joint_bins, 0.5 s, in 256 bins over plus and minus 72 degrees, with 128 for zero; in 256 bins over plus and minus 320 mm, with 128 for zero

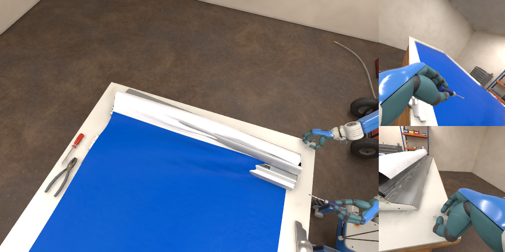R joints 54 46 -66 85 31 -42 104, 710 -106 10, 22 53 -82, 92 -39 0, 5, tips 18 33 106, 18 61 108, 6 43 74. L joints 32 33 -24 120 -25 -102 135, 634 263 244, 94 0 -34, 0 -100 0, 7, tips 14 -36 124, 23 -58 125, 6 -58 125. Torso joints 662. Base. Camera 1073 708 1161, 19 -49 -85, -91 -41 4

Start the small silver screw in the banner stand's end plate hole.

128 125 128 125 128 129 127 14 128 128 128 128 128 128 128 128 128 128 128 128 128 128 128 128 0 128 127 127 128 128 128 128 128 128 128 128 128 128
